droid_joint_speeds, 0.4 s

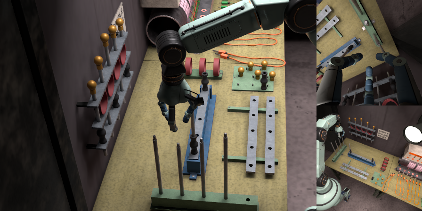R joints -17 28 72 -2 73 -10, 545 158 322, 0 -1 -100, 89 46 0, 37, tips 0 -27 147, 23 14 147, -23 13 147. Torso joints 289. Base. Camera 322 1302 1319, 18 -76 -63, -98 -17 -8

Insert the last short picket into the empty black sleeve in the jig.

[-0.15, 0.05, 0.03, -0.01, -0.07, 0.07, 0.74, 0.000, 0.000, 0.000, 0.000, 0.000, 0.000, 0.000, 0.000, 0.000, 0.000, 0.000, 0.000, 0.000]
